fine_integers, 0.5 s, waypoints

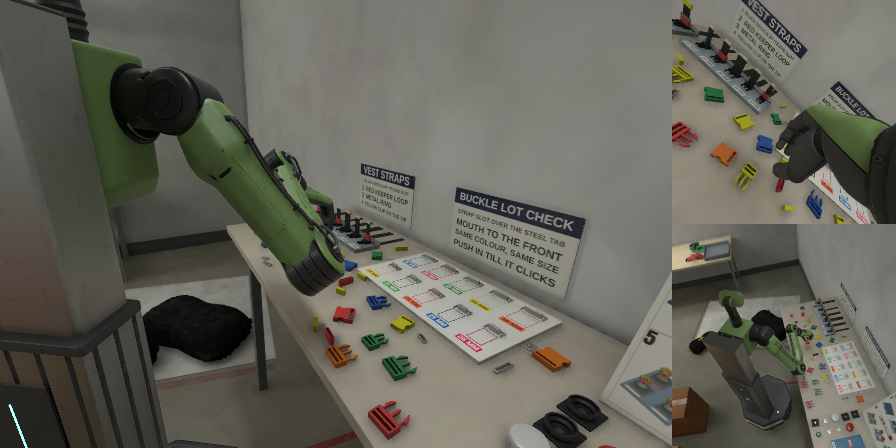R 362 -341 135, 1 -13 -99, 68 -73 10, 20, tips 15 29 124, 24 64 125, 6 64 126, -10 40 66. Base. Camera -466 -478 439, 94 10 -32, 11 -99 1
36243,-34070,13462,28097,11066,-515,1974,1471,2942,12442,2393,6430,12509,615,6404,12571,-986,4006,6600,0,0,0

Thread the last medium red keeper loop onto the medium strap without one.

36183,-34026,13415,28129,11075,-535,1954,1479,3005,12449,2393,6391,12506,613,6409,12568,-983,4002,6551,-2560,57,-476
